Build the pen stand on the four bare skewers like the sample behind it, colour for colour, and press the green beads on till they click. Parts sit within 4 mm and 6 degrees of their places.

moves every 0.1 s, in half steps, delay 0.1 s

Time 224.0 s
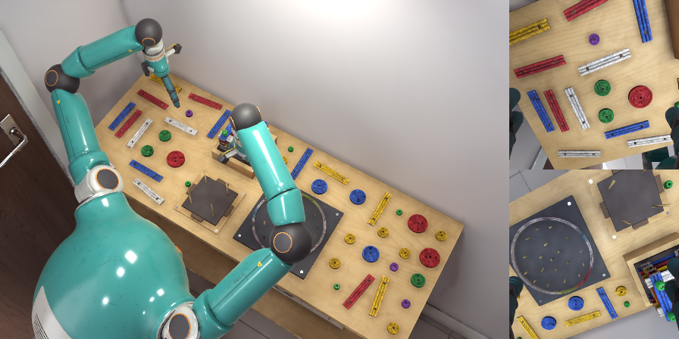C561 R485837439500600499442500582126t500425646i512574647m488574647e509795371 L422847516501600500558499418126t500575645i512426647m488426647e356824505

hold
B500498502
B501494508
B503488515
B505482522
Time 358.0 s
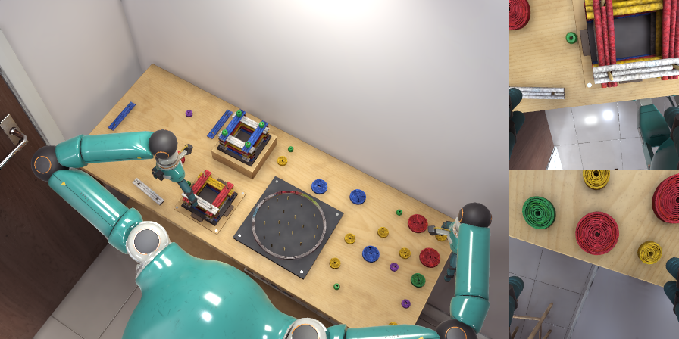C561 R620880394500600500517500598126t500426645i512572646m488573646e597826323 L429869444501600500573499432126t500574645i512427647m488427647e354824430

L425548543501500502500e459514429
L430546538e468510438
L438540533
L456528524
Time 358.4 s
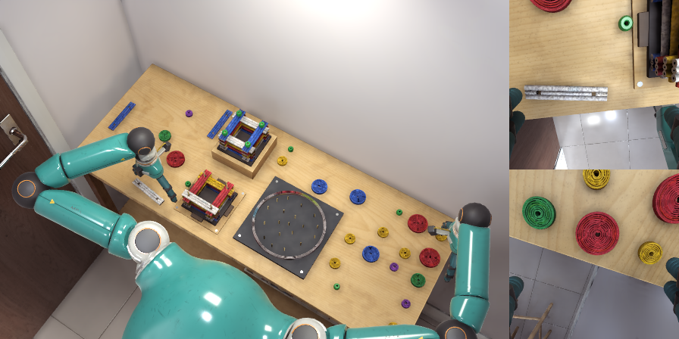C561 R620880394500600500517500598126t500426645i512572646m488573646e597826323 L411881454500600500573499432126t500574645i512427647m488427647e347826416

L474518514
L489508506
hold
hold
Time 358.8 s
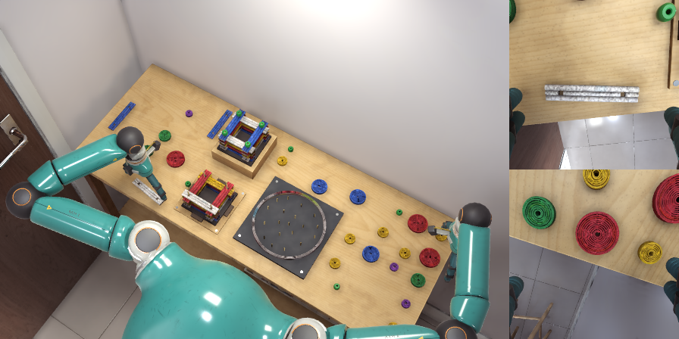C561 R620880394500600500517500598126t500426645i512572646m488573646e597826323 L408883456500600500573500432126t500574645i512427647m488427647e346826414

L501498502
hold
L500504500
L496512497500498500500
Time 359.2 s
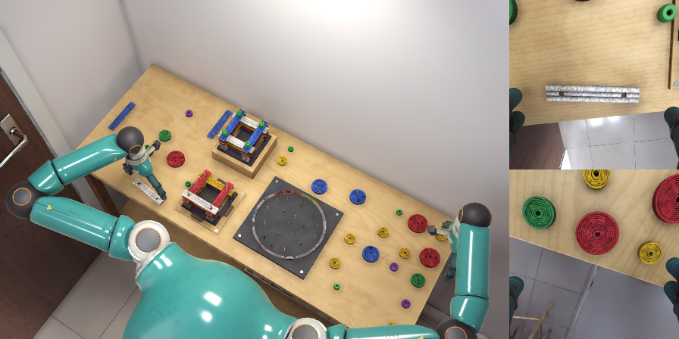C561 R620880394500600500517500598126t500426645i512572646m488573646e597826323 L408883456500600500573500432126t500574645i512427647m488427647e346826414

L495528496
L496544497500498500500
L497548499e500502500
L497542499e501504502
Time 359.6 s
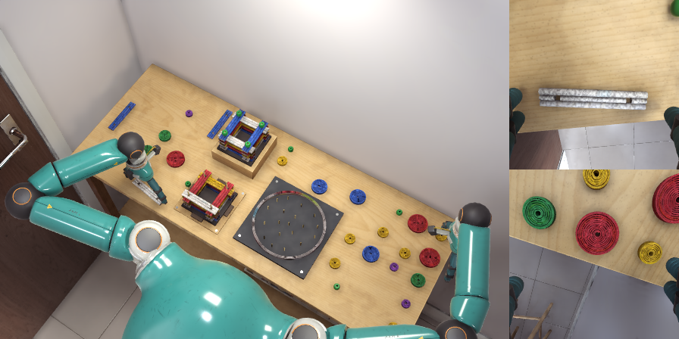C561 R620880394500600500517500598126t500426645i512572646m488573646e597826323 L407893455500600500574500433126t500574645i512427647m488427647e346825413

L500530500
L500518500
L500510500
hold
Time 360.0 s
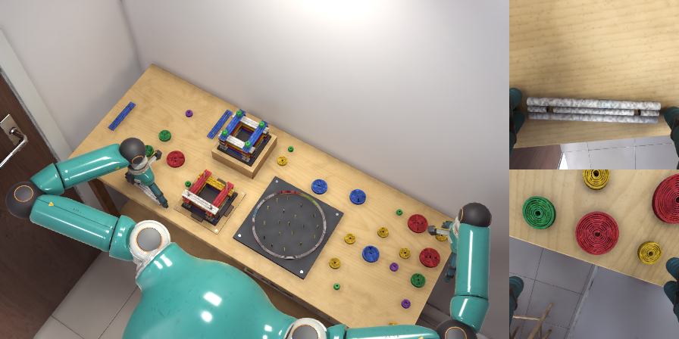C561 R620880394500600500517500598126t500426645i512572646m488573646e597826323 L407896456500600500574500433126t500574645i512427647m488427647e346825414

hold
Lt500495500i500504500m500504500
Li500505500m500505500
Lt500495500i500505500
Lt500495500i500505500m500505500
Li500506500m500505500
Lt500496500i500506500m500505500
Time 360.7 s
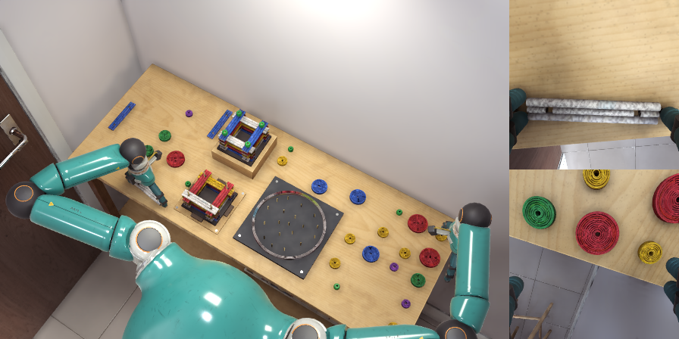C561 R620880394500600500517500598126t500426645i512572646m488573646e597826323 L407896455500600500574500433119t500569645i512432646m488432646e346825414

Lt500501500i500501500m500506500
Lt500499501i500503501m500502501
Lt500494503i500505502m500504502
Lt500490503i500508502m500506502
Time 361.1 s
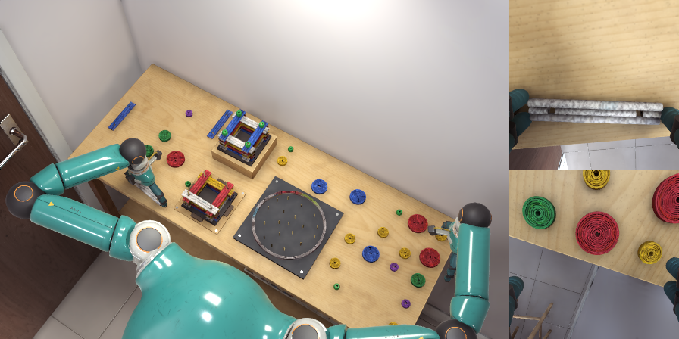C561 R620880394500600500517500598126t500426645i512572646m488573646e597826323 L407896455500600500574500433117t500569646i512435646m488434647e346825414

L499500498t500489503i500509502m500507502
L498490501m500508502
L500474500t500490502
L504446500500498500500
L510422501500496500500e498508505
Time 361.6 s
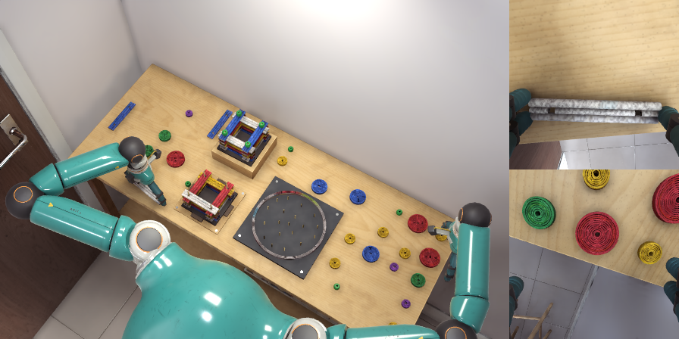C561 R620880394500600500517500598126t500426645i512572646m488573646e597826323 L407892455500600500575500433115t500567646i512435647m488435647e346825413

L525410500500494500500
L542412498500492500500
L563426495498492501500
L583444494498494501500
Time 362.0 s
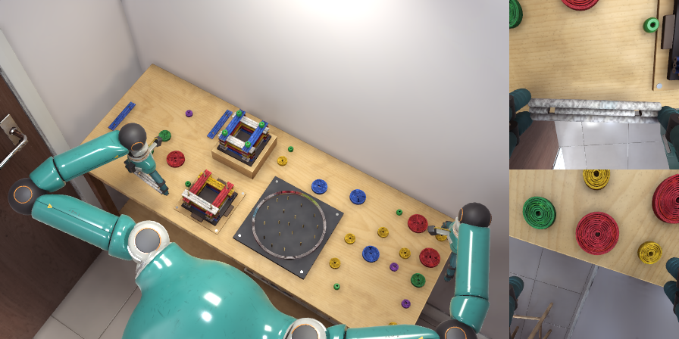C561 R620880394500600500517500598126t500426645i512572646m488573646e597826323 L414873455500600501578500437115t500567646i512435647m488435647e350824422

L596464493500494500500
L600482491500492500500
L602498490500492500500
L603506492500492500500
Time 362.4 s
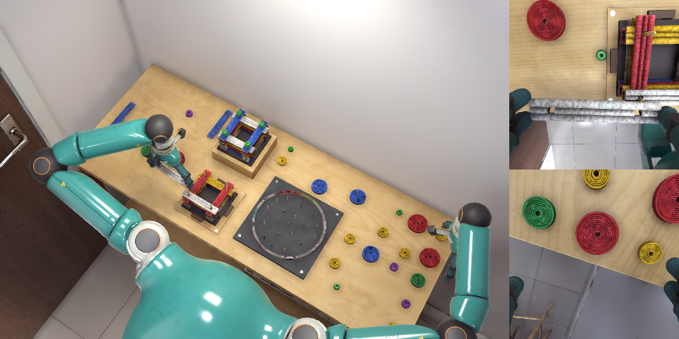C561 R620880394500600500517500598126t500426645i512572646m488573646e597826323 L438866453499600500581501442115t500567646i512435647m488435647e365821443

L596512493499494498500
L587514492499494498500e580492555
L562512493
L538506498
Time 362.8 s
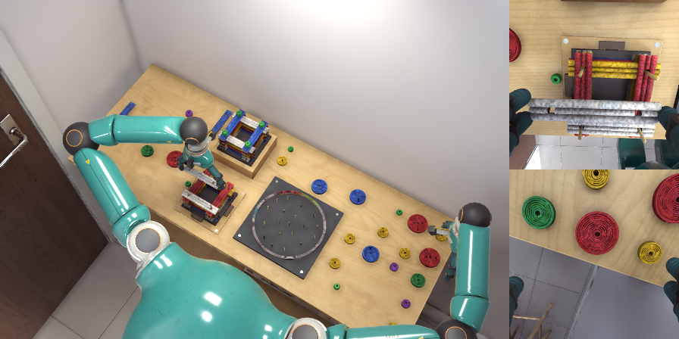C561 R620880394500600500517500598126t500426645i512572646m488573646e597826323 L456869452499600500584500445115t500567646i512435647m488435647e382819457

L515504499
L504502500
hold
hold
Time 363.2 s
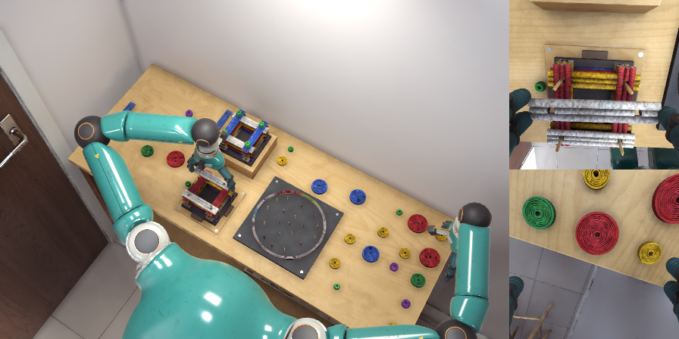C561 R620880394500600500517500598126t500426645i512572646m488573646e597826323 L458869452500600500584500446115t500567646i512435647m488435647e384819458

L502504508
L504506516500502500500
L506506515
L504504512
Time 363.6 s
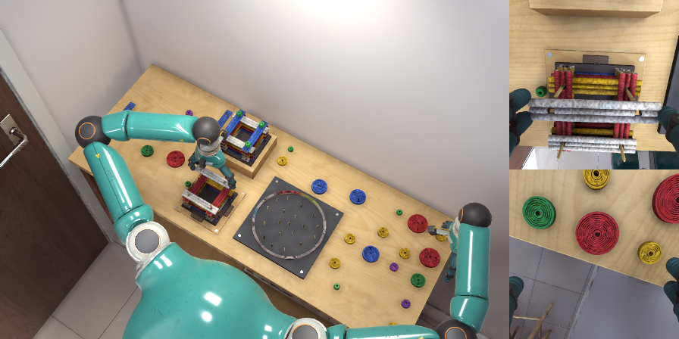C561 R620880394500600500517500598126t500426645i512572646m488573646e597826323 L459870455500600500583500445115t500567646i512435647m488435647e385820458

L503506505
L500510500
L500514500
L498518501
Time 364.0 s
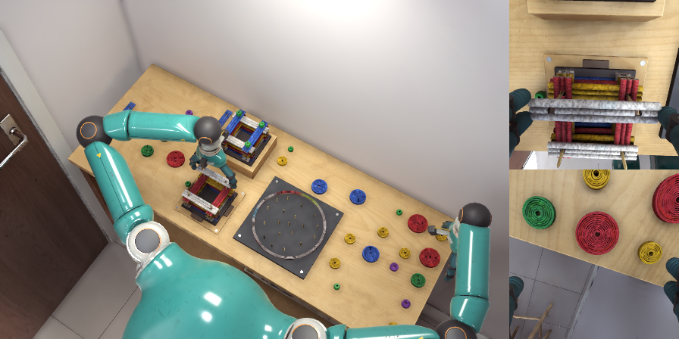C561 R620880394500600500517500598126t500426645i512572646m488573646e597826323 L459872455500600500583500445115t500567646i512435647m488435647e385821459

L500524500
L500530500
L500528500
L499522498
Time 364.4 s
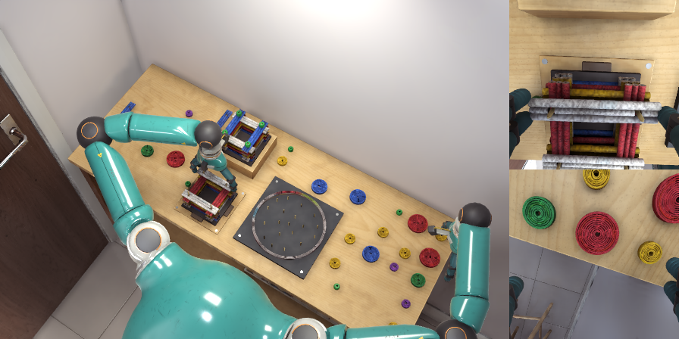C561 R620880394500600500517500598126t500426645i512572646m488573646e597826323 L460878455500600500583500445115t500567646i512435647m488435647e385822459

L499512498
hold
hold
L500498500t500496501i500505501m500504501
L500494500t500501500i500500501m500500501
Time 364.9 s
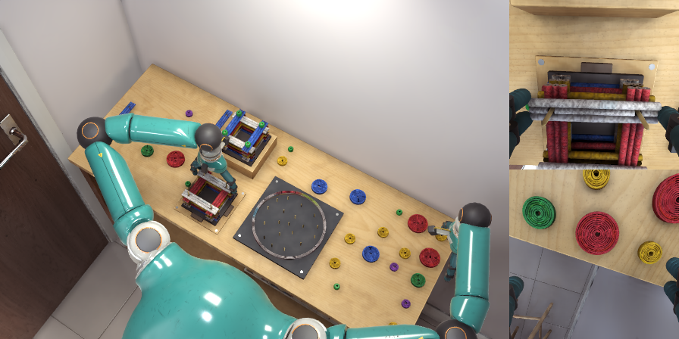C561 R620880394500600500517500598126t500426645i512572646m488573646e597826323 L459879455500600500583500445115t500568646i512435647m488435647e385823459

L501486502t500501500i500498500m500498500
L499476503t500502500i500497500m500497500
L492464507t500503500i500496500m500496500
L482458517500496500500t500505500i500494500m500495500
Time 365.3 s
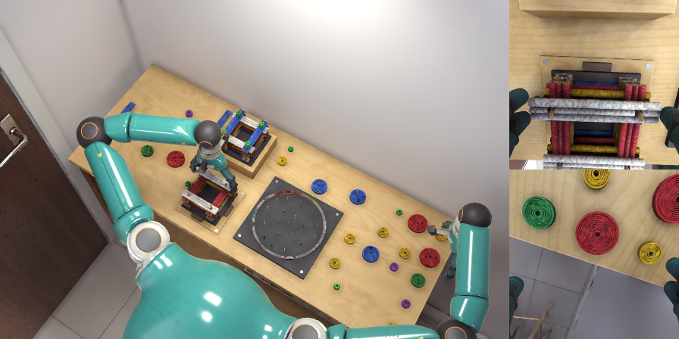C561 R620880394500600500517500598126t500426645i512572646m488573646e597826323 L458873456500600500584500445124t500571646i512431647m488430647e384822459

L459468538500482500500t500503500
L437480557500470500500
L425492568500460500500
L421502572501456502500
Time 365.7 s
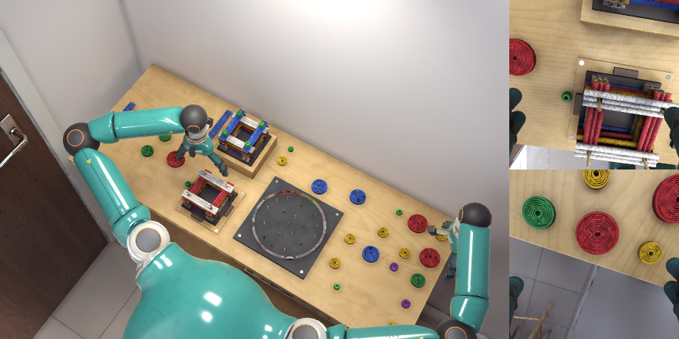C561 R620880394500600500517500598126t500426645i512572646m488573646e597826323 L446869467501600499593499463126t500574646i512427647m488428647e374822452

L421508572501454502500
L423510571501452502500
L423512571503452501500
L422514570503452501500
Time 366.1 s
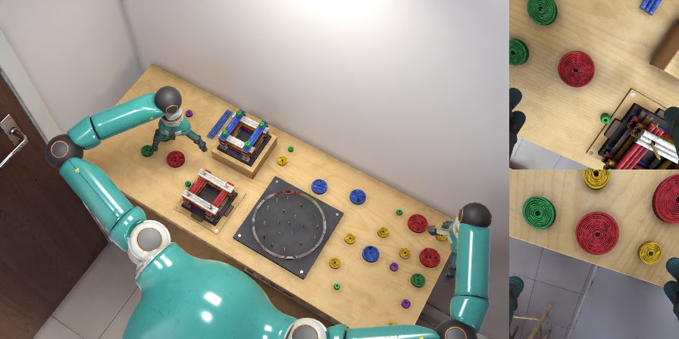C561 R620880394500600500517500598126t500426645i512572646m488573646e597826323 L427872484500600500600500503126t500574646i512427647m488428647e365822444

L422516570501452502500
L423516571500452500500
L423518571501454502500
L422518570501454502500
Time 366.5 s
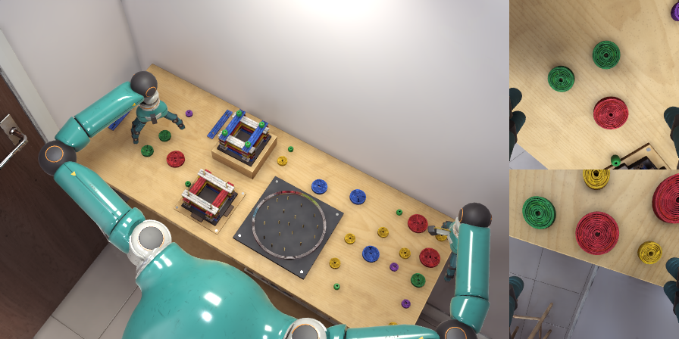C561 R620880394500600500517500598126t500426645i512572646m488573646e597826323 L411875498500600499594500535126t500574646i512427647m488428647e363823442

L424518569503452501500
L424518571503452501500
L424520571501452502500
L424520571501454502500
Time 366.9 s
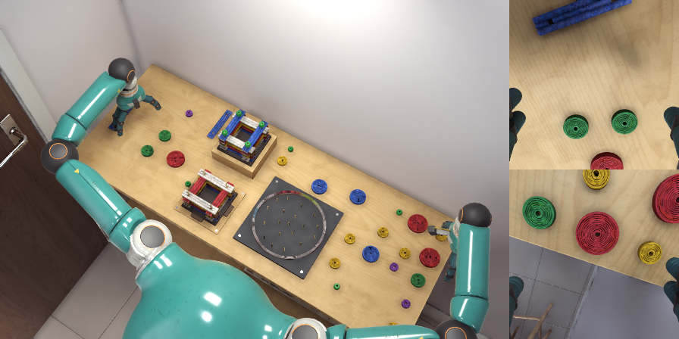C561 R620880394500600500517500598126t500426645i512572646m488573646e597826323 L394879513501600499575500566126t500574646i512427647m488428647e365824445

L429518566501460502500
L434516559503468501500e531510531
L453512544503480501500e527504524
L474504528503492501500
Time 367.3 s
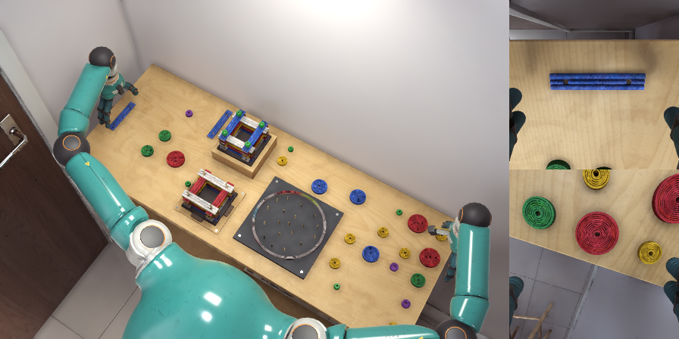C561 R620880394500600500517500598126t500426645i512572646m488573646e597826323 L379883526501600500556500583126t500574646i512427647m488428647e371827451

L488504511501498502500
hold
L500500500
hold
hold
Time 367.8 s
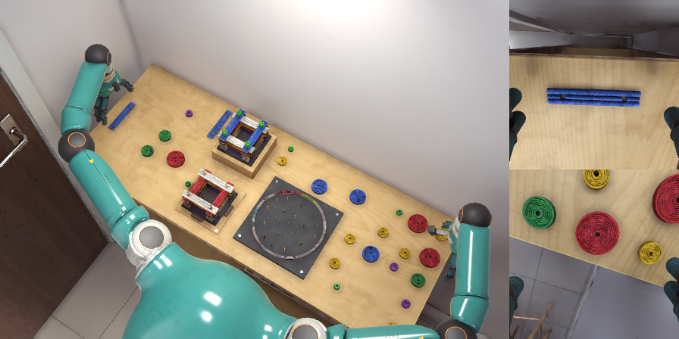C561 R620880394500600500517500598126t500426645i512572646m488573646e597826323 L378883527500600500556500583126t500574646i512427647m488428647e372827452

L504508498
L507518496
L509534495500498500500
L508548493
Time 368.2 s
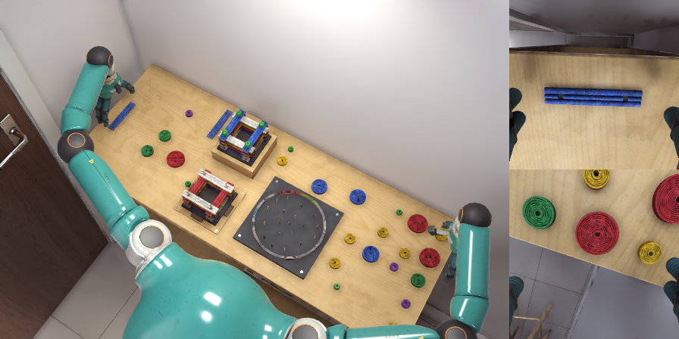C561 R620880394500600500517500598126t500426645i512572646m488573646e597826323 L380889526500600500555500583126t500574646i512427647m488428647e371828452

L504546495
L500538500
L500526500
L500514500
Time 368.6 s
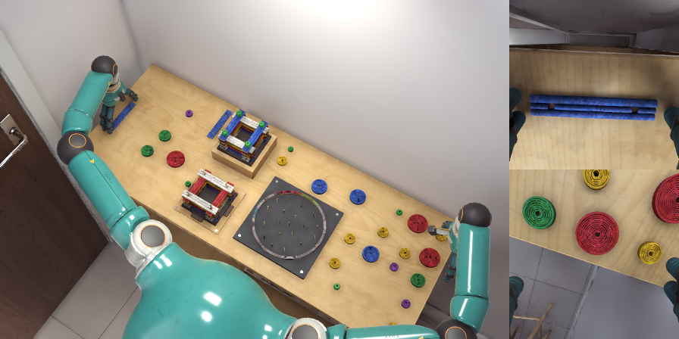C561 R620880394500600500517500598126t500426645i512572646m488573646e597826323 L380896526500600500555500584126t500574646i512427647m488428647e371829452

L500506500
hold
Lm500500499
hold
Lt500495500i500504500m500503500
Li500505500m500506500
Lt500495500i500505500
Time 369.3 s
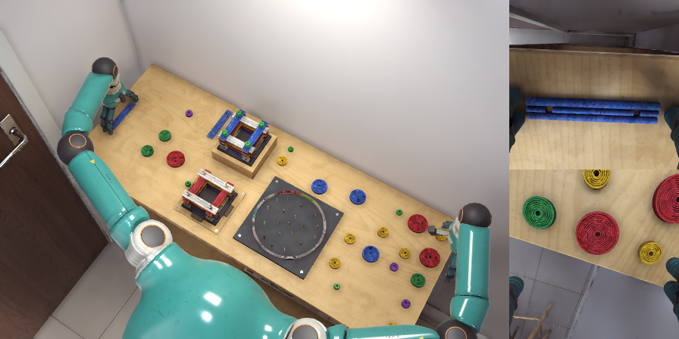C561 R620880394500600500517500598126t500426645i512572646m488573646e597826323 L380896526500600501555499584125t500572645i512430647m488430646e371829452

Lt500495500i500505500m500506500
Lt500495500i500505500m500506500
Lt500495501i500506501m500507501
Lt500500501i500506500m500502501
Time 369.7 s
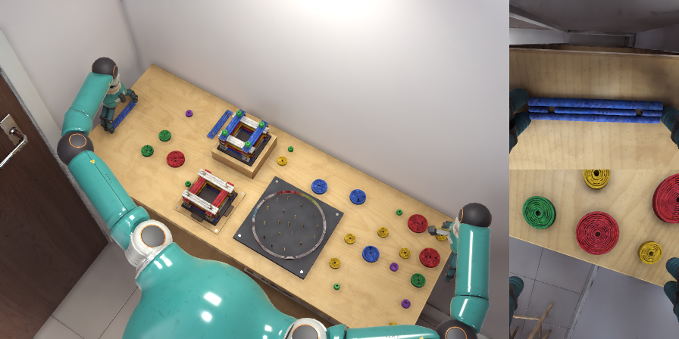C561 R620880394500600500517500598126t500426645i512572646m488573646e597826323 L380896526500600500555499584118t500569644i512434646m488435646e371829452

Li500506500
Lt500496502i500502501m500504501
Lt500491502i500502501m500506501
Lt500487503i500505502m500509502
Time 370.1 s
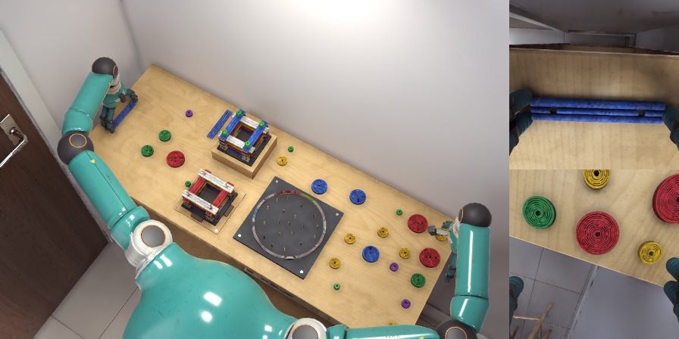C561 R620880394500600500517500598126t500426645i512572646m488573646e597826323 L380896526500600500555500584117t500570645i512435646m488436646e371829452

Li500507502m500509502
L500502500i500508502m500510502
L500490500
L503476496
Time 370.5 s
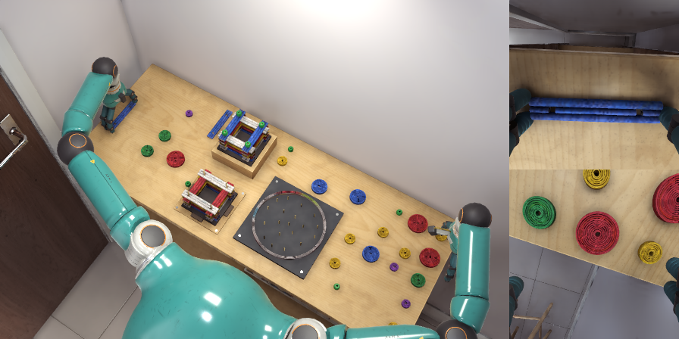C561 R620880394500600500517500598126t500426645i512572646m488573646e597826323 L380895526500600500555500584115t500568646i512436647m488436647e371829452

L515460485
L532450467
L549452448
L562460434
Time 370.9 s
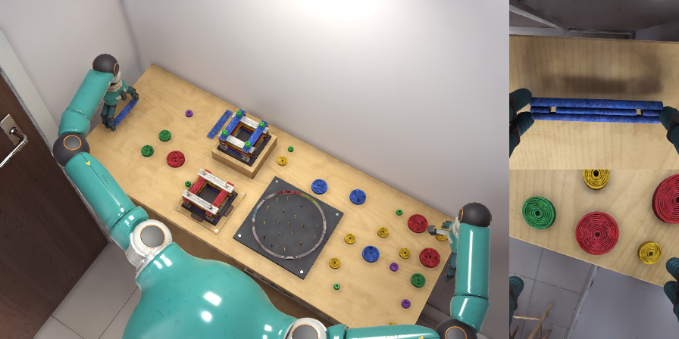C561 R620880394500600500517500598126t500426645i512572646m488573646e597826323 L387886519500600501555500584115t500568646i512436647m488437647e366825447

L568466429
L570470428
L572474427
L574476426
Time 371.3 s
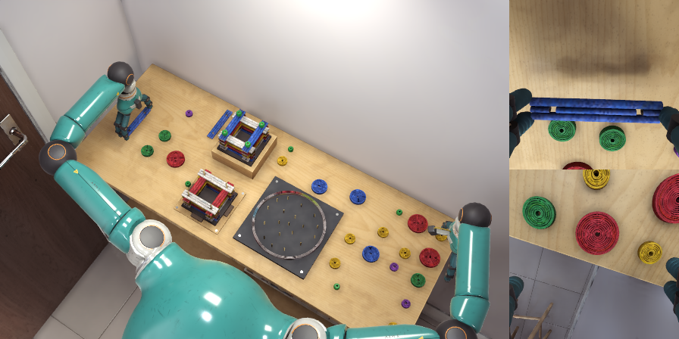C561 R620880394500600500517500598126t500426645i512572646m488573646e597826323 L400879505499600501555500584115t500568646i512436647m488437647e361822440

L574478426e493500492
L571480425e497504499
L571480425
L574482426
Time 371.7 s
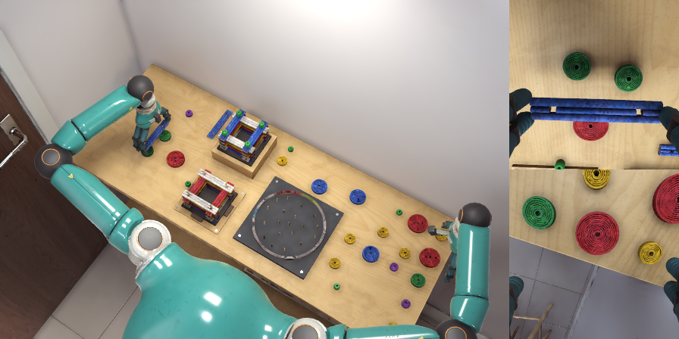C561 R620880394500600500517500598126t500426645i512572646m488573646e597826323 L416874489499600501555500584115t500568646i512436647m488437647e361822439

L574484426
L573484424
L573484424
L571486425
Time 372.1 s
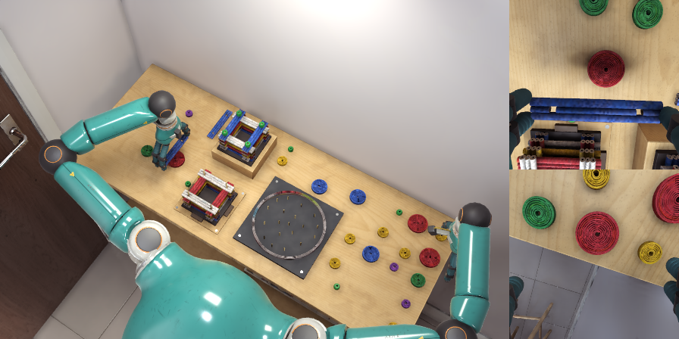C561 R620880394500600500517500598126t500426645i512572646m488573646e597826323 L435870470499600501555500583115t500568646i512436647m488437647e365821444

L573488424
L573488424
L574490426
L572492427e570486542
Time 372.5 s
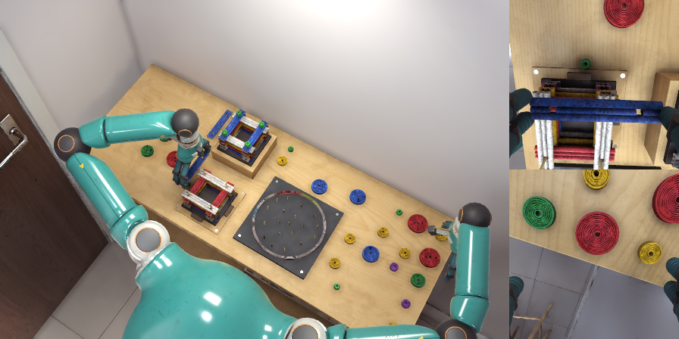C561 R620880394500600500517500598126t500426645i512572646m488573646e597826323 L449868456499600501555500583115t500568646i512436647m488437647e377820454

L568496429e575482537
L560500435e574484531
L544508456
L525512475
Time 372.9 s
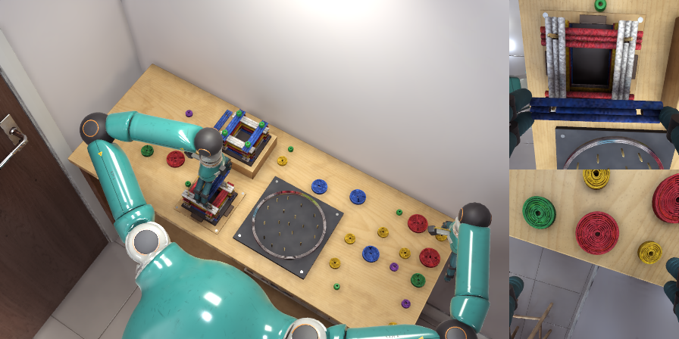C561 R620880394500600500517500598126t500426645i512572646m488573646e597826323 L464868440499600500555500583115t500568646i512436647m488437647e393817461

L509508491
hold
L500500500
hold
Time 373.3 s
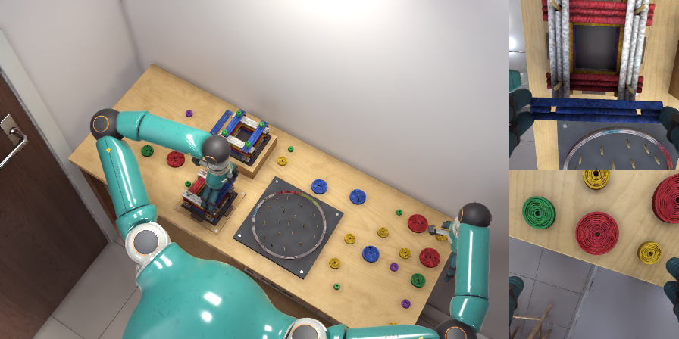C561 R620880394500600500517500598126t500426645i512572646m488573646e597826323 L465869439500600500555500583115t500568646i512436647m488437647e395817462

L500500500
L493504504
L485508506
L485506506500502500500
L488506504
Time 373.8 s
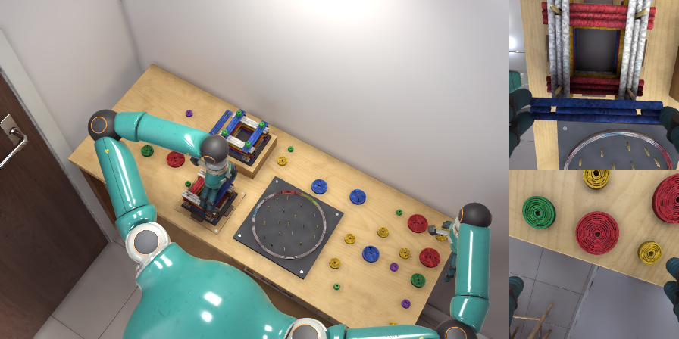C561 R620880394500600500517500598126t500426645i512572646m488573646e597826323 L463870440500600500555500583115t500568646i512436647m488437647e392818461

L495508503
L498512501
L500514500
L500516500
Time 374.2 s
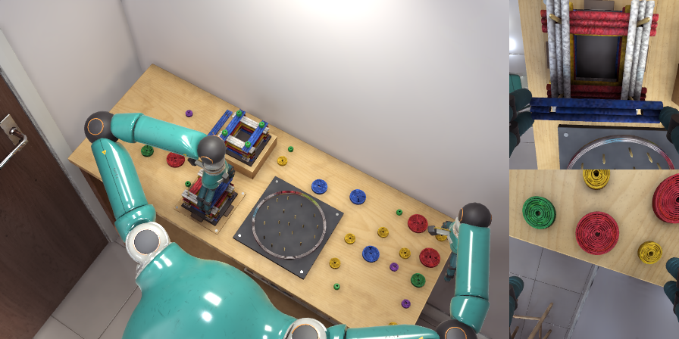C561 R620880394500600500517500598126t500426645i512572646m488573646e597826323 L462873440500600500556500583115t500568646i512436647m488437647e391819461

L500518500
L500520500
L500518500
L500514500
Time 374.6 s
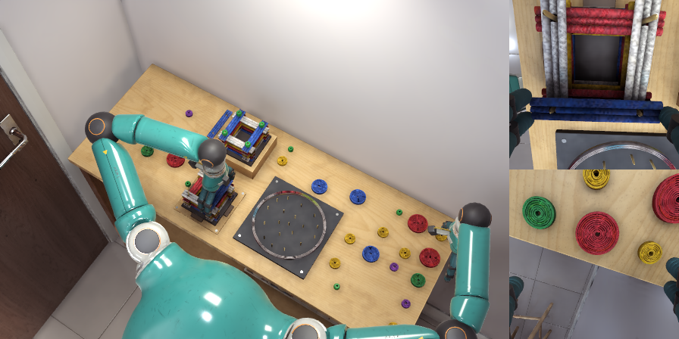C561 R620880394500600500517500598126t500426645i512572646m488573646e597826323 L462876440500600500556500583115t500568646i512436647m488437647e391820461

L500508500
hold
hold
L500498500t500492501i500506501m500507501
L500494500t500497501i500502501m500502501
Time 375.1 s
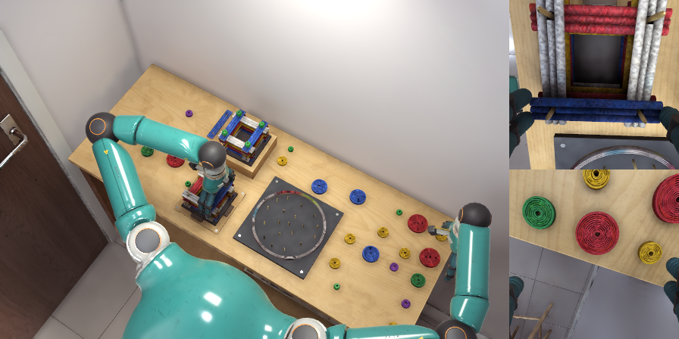C561 R620880394500600500517500598126t500426645i512572646m488573646e597826323 L462878440500600500556500583115t500568646i512436647m488437647e391821461

L500486500t500501500i500499500m500499500
L501474502t500502500i500498500m500498500
L500450513t500503500i500497500m500497500
L499430528t500504500i500496500m500496500
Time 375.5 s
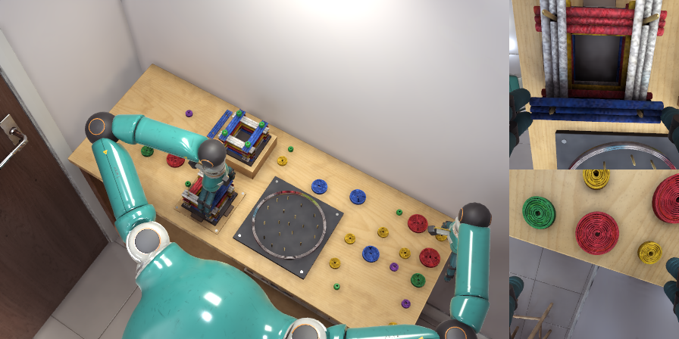C561 R620880394500600500517500598126t500426645i512572646m488573646e597826323 L462873441500600500556500583119t500571645i512434647m488434647e390819461

L499430553i500494500m500493500
L497442579m500494500
L497460595e491496496
L496478602t500499500
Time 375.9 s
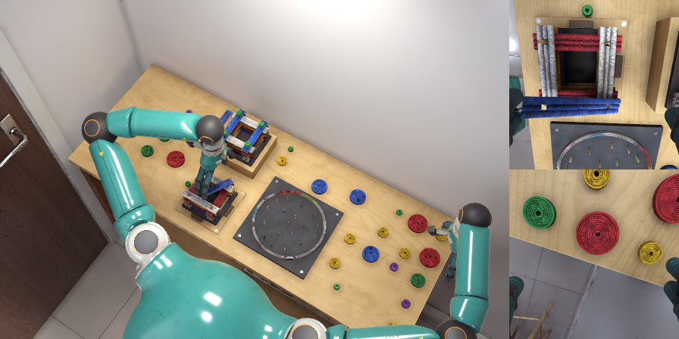C561 R620880394500600500517500598126t500426645i512572646m488573646e597826323 L461858457500600499556501583126t500574645i512427647m488422645e389817459

L496490607m500505502
L496500607m500505502
L496510607
L497518604503498501500
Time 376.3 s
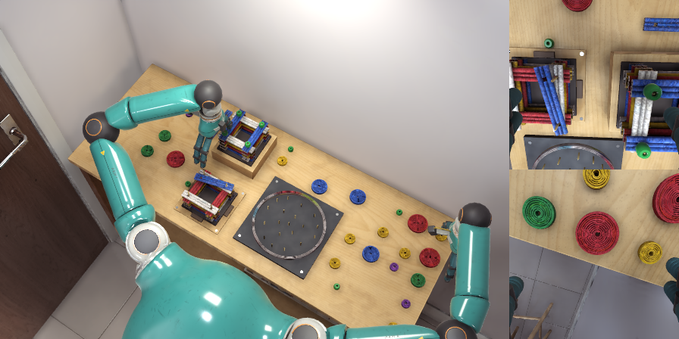C561 R620880394500600500517500598126t500426645i512572646m488573646e597826323 L460857477500600499556501583126t500573645i512427647m488426646e391820461

L496528602
L497538599
L498552592502500499500e526518513
L498566581e522516511
